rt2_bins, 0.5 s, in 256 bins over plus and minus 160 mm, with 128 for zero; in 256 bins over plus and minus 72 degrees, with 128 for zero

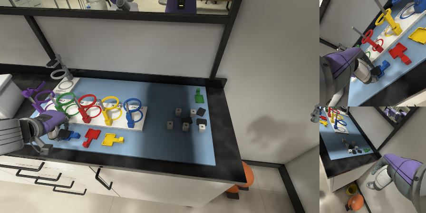R 345 -372 202, 0 0 -100, 84 54 0, 17, tips 15 25 125, 15 69 126, 6 44 74, -10 40 66. L 348 384 36, 9 22 -97, -100 5 -8, 15, tips 15 -25 125, 15 -66 126, 7 -44 66, -10 -42 59. Base. Head 6 49. Camera 105 8 497, 65 7 -75, 10 -99 0

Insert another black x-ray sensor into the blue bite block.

0 128 128 128 128 128 128 211 128 128 128 128 128 128 128 128 128 128 128 128 128 125 127 128 134 128 254 126 132 130 127 124 129 128 128 128 128 128 128 128 128 128 128 128
